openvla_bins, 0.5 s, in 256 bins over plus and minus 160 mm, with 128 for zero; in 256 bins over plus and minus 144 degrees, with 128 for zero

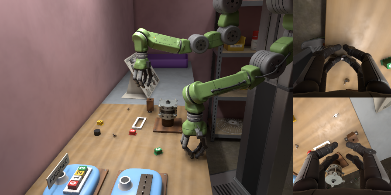R -19 -73 1229, 4 93 37, 64 -31 71, 19, tips 19 -17 146, 18 18 146, -18 18 147, -18 -18 147. L 190 224 894, 4 95 32, -100 4 1, 2, tips 18 9 147, 18 -10 147, -18 -11 147, -18 12 147. Base. Camera 563, -4 -93 -37

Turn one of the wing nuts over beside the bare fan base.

128 128 128 128 128 128 39 128 128 128 128 128 128 128 128 128 128 128 128 128 128 128 128 128 128 0 128 125 127 128 132 126 128 132 126 128 124 126 128 128 128
